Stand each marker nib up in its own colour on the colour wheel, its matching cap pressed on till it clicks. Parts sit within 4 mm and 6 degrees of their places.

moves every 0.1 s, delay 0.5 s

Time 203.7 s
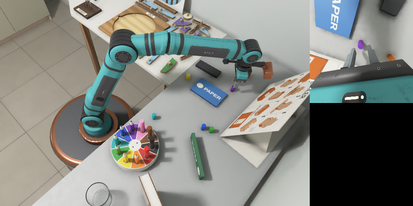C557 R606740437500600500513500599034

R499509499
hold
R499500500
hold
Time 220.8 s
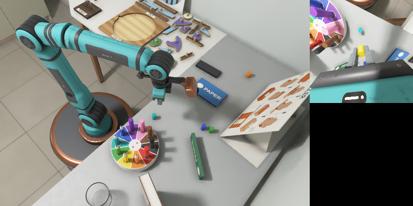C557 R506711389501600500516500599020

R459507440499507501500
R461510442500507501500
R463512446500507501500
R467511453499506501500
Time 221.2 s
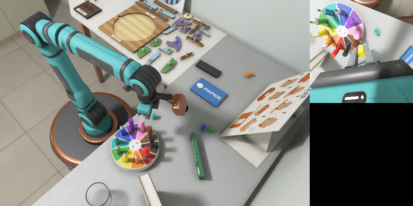C557 R494709369501600500525499597020

R472510462499505501500
R479508471499504500500
R486506480
R491503488
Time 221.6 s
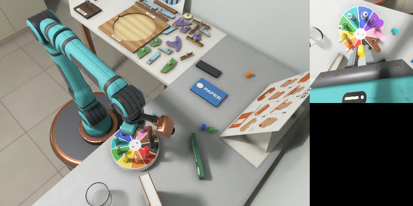C557 R481711350501600501533499595020

R495501494
hold
hold
hold
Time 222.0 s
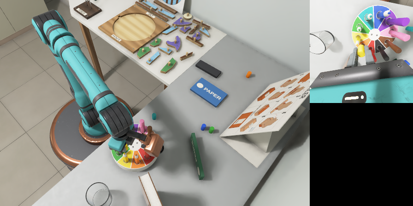C557 R472714338501600500538499593020

hold
hold
hold
R500499503
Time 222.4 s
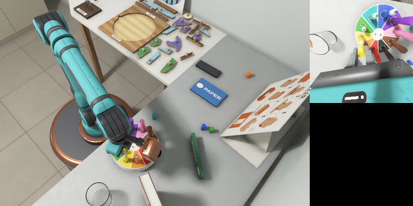C557 R471715335500600500538500592020

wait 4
R499502501
R499506501500501501500
R499512501
R499516501
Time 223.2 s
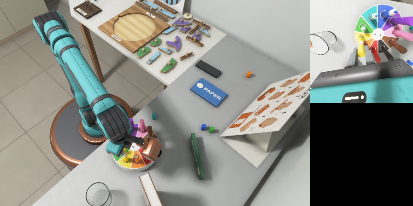C557 R471715335500600500538500592020

R499518501
R499518501
R500516501
R500514501
R500513501
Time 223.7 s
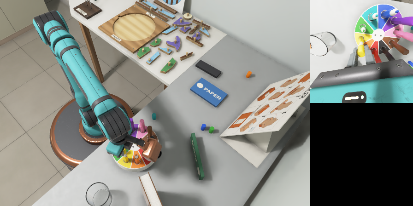C557 R471717336499600500539500592020

R499512501
hold
hold
R499503501
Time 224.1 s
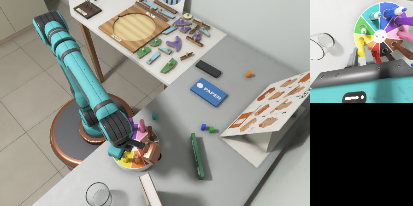C557 R471723336499600500539500592020

R499500501
R499499501
hold
hold
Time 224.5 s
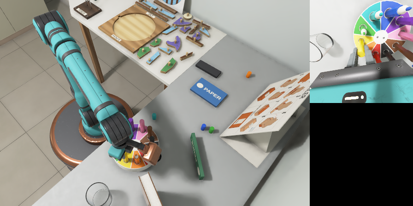C557 R471726336500600500539500592020

R499499501500500500514
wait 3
R500497500
R500493500
R500486501
R500475501
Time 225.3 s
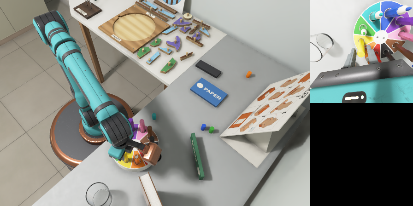C557 R471726336500600500539500592034

R502466503500499500500
R512464506500498500500
R524468511500496500500
R540476517500494499500
R552484523500492499500
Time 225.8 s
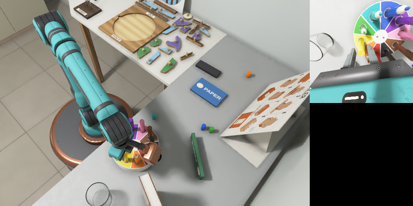C557 R471724335500600500539500592034

R560492527501492499500
R564499529501491500500
R565507529501491500500
R564512530500490499500
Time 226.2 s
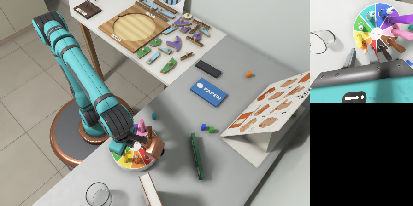C557 R474713337500600500537500593034

R563516530500490499500
R562519531501490499500
R561523530501490499500
R560525531501490499500
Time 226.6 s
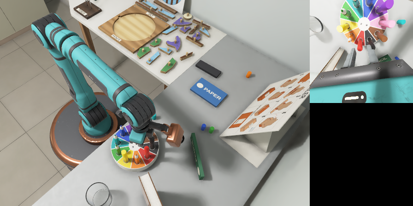C557 R493710345500600500529500596034

R560527531500490499500
R559528531500490499500
R558529530500490499500
R556530530500489499500
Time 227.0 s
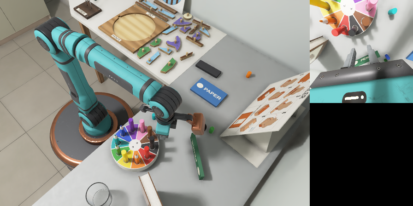C557 R514714354500600500518500598034

R552530528500490499500
R546529526500491499500
R538526522500492500500
R530521518500493500500
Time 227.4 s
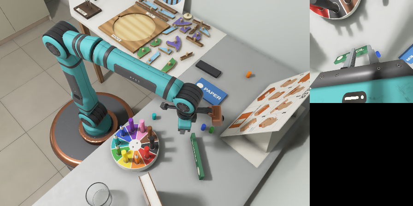C557 R533723364500600500506500600034

R521515513
R513511508501497499500
hold
hold
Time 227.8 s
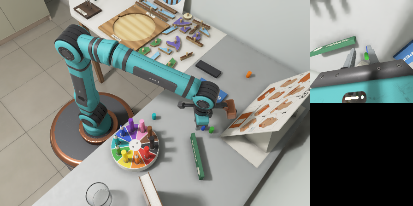C557 R551733373500600500495500600034

R500500501500499500500
hold
hold
hold
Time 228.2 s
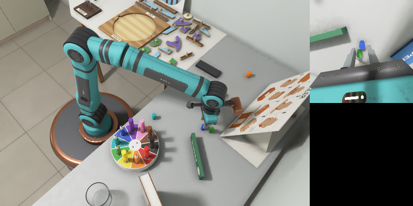C557 R560739378500600500489500599034

hold
hold
R499498499
hold
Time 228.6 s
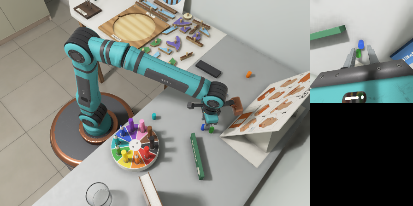C557 R560740379500600500487500599034

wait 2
R499507500
R499516500
R499523500
R499525500500501500500
R498522500
R498517500
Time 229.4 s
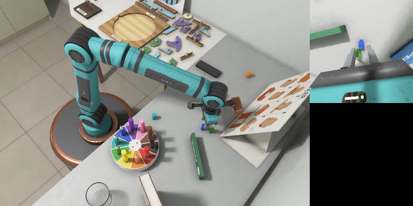C557 R560740379500600500487500599034

R499510500
hold
hold
hold
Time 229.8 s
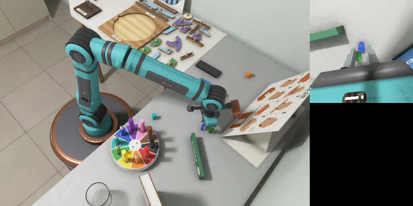C557 R560746378500600500487500599034

hold
R499498500500500500466
hold
hold
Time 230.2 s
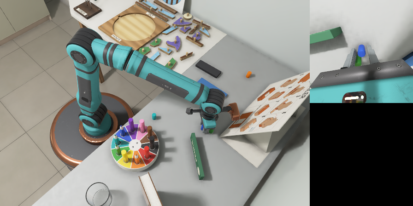C557 R560751378500600500488500599034

hold
hold
hold
R499496501
R499491501
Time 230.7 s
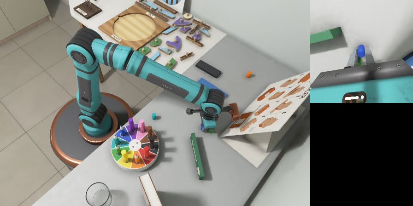C557 R560751378500600500488500599020

R497482501
R493471503
R484462504500502499500
R471455506500504500500
R459454504500506500500
R449456501500508500500
R444460496500509500500
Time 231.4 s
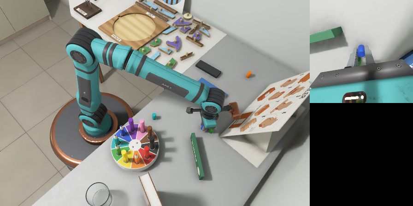C557 R560749379500600500488500599020

R441463492500509500500
R440466489500509500500
R439468488500509501500
R438470487500509501500
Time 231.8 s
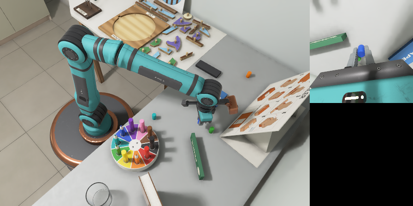C557 R553736380500600500492500600020

R437472486500509501500
R437474486500509500500
R436475485499509500500
R435478486499509500500
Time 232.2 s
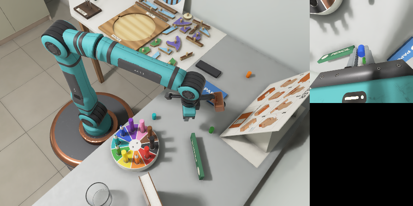C557 R534724378501600500502500600020

R434481486499510501500
R433486487500510501500
R432492488500510501500
R435500491500510501500
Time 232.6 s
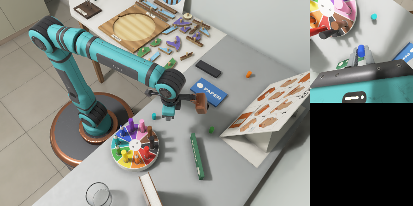C557 R514714373501600501512499599020

R441507495499510501500
R450513498499509501500
R461516501499507501500
R472516502
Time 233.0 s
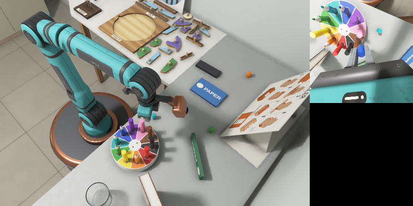C557 R492708368501600500523499597020

R482513503500503500500
R489509502500502500500
hold
hold
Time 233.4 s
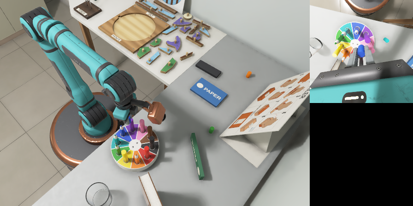C557 R471710366501600500535500594020

hold
hold
R499502500
R499506500
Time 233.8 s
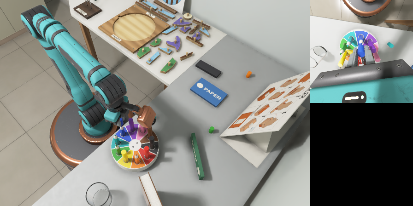C557 R465714367500600500538500592020

R499512500
R500516501
R500518501
R499518501
R499516500
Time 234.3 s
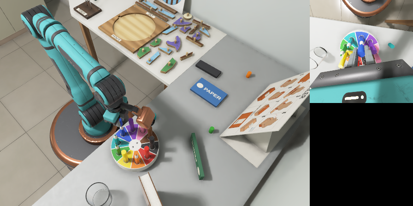C557 R465715367500600500539500592020

R499514500
R499512500
R499512500
R499509501
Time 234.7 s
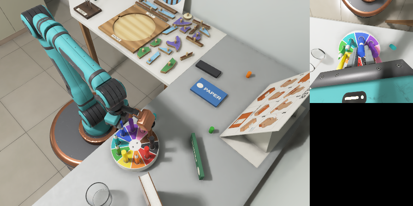C557 R465720367500600500539500592020

R499506500
R499502500
R499499500
hold
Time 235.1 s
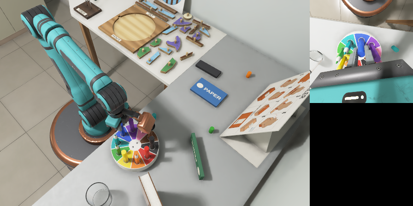C557 R465725366500600500539500592020

hold
hold
R499498500500500500514
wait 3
R499497501
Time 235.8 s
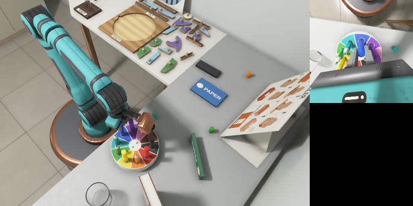C557 R465726367500600500539500592020

R499492501
R500483501
R500473501
R502466504
R507466512
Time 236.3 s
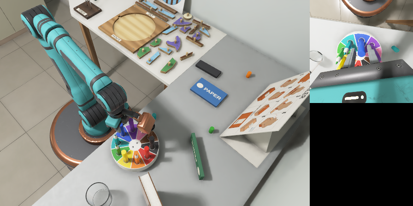C557 R465725366500600500539500592034

R515471521
R525479531
R532488537
R538500540500500500500
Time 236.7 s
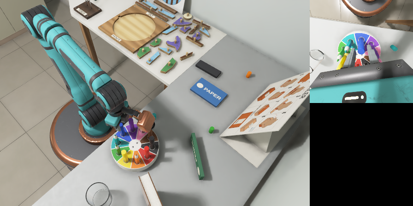C557 R465721367500600500539500592034

R540514538
R540527533
R539538528
R537546523
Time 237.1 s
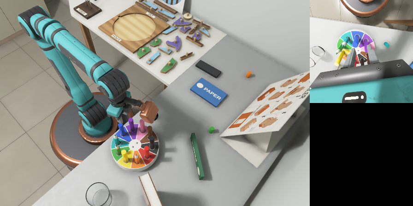C557 R469711372500600500539500592034

R534548518
R530546515
R525540511
R520533509
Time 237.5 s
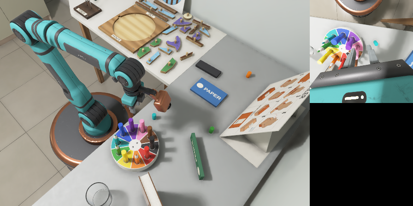C557 R482714384499600499539501592034

R515525506
R510517505
R506510503
hold
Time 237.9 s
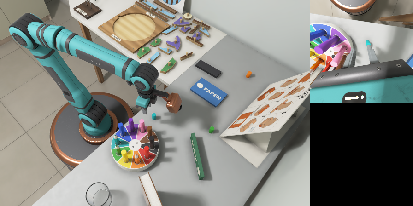C557 R494729391499600500539501592034

hold
hold
hold
R499507500
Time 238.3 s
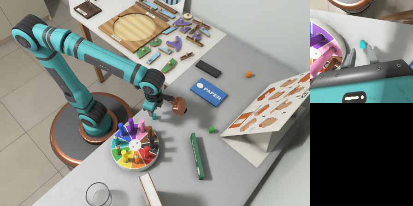C557 R500739393500600500539500592034

R499516500
R499523500
R500525500
R499522500
R500517500
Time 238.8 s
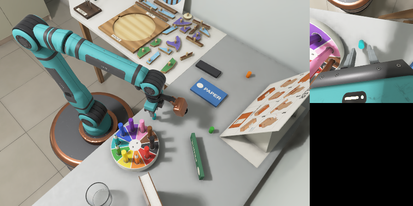C557 R501740394500600500539500592034

R499510501
hold
hold
R499499500
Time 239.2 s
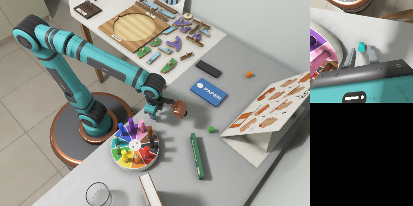C557 R501746393500600500539500592034

hold
hold
R499499500500500500466
hold
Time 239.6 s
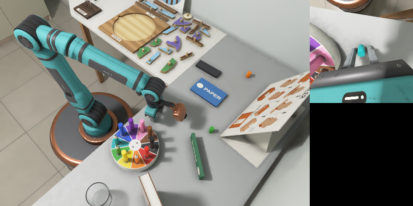C557 R501751394500600500539500592034

hold
hold
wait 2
R500496501
R500491501
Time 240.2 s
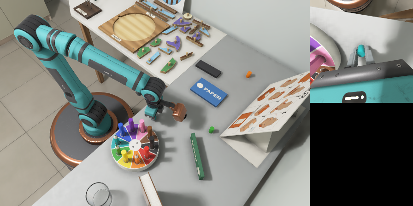C557 R501751393500600500539500592020

R498480500500501500500
R495467499500502500500
R489455497500504500500
R481445493500506500500
R473441488500509500500
R468440483500510500500
R465442478500512500500
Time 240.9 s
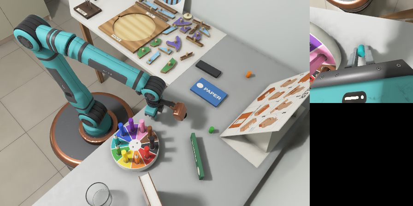C557 R501749394500600500539500592020

R464445474500512500500
R462450468499513501500
R460457462499514501500
R459468456499514501500
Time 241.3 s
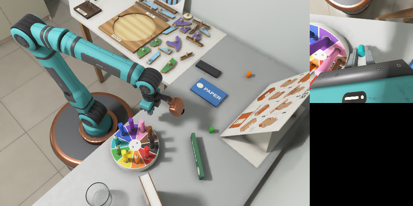C557 R496733391500600500545500590020

R458480451500515501500
R458494450500515501500
R460506453499514501500
R466515461499512501500
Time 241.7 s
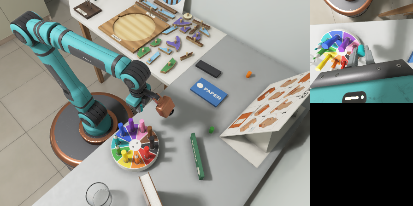C557 R484715383501600501556499583020

R472520471499510501500
R479519481499508500500
R486516488499505500500
R491510494500503500500
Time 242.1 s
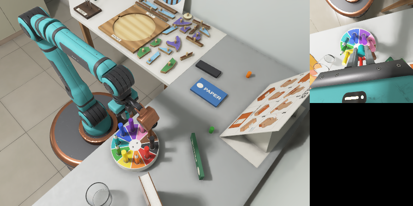C557 R471706368501600501569499572020

hold
R498502499500501500500
hold
hold
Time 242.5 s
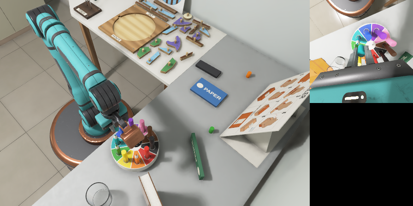C557 R462712357500600500578499563020

hold
R499502501
R499506501
R499512501
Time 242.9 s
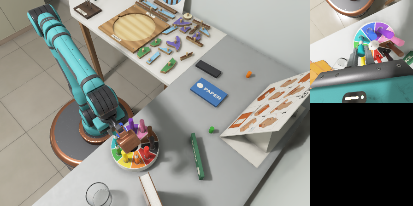C557 R460714356500600500580500560020

R499516500
R499518500
R499518500
R499516501
R499514501
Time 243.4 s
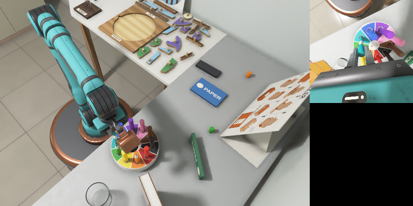C557 R460715356500600500580500560020

R499513501
R499512501
R499508501
hold
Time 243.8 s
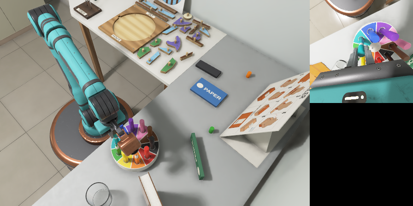C557 R460721356500600500580500560020

R499502500
R499499500
hold
hold
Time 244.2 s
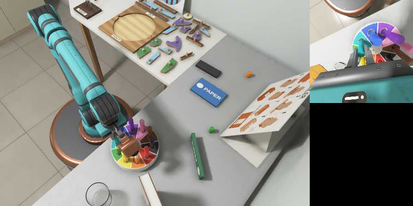C557 R460726356500600500580500560020

hold
R499498500500500500514
hold
hold
hold
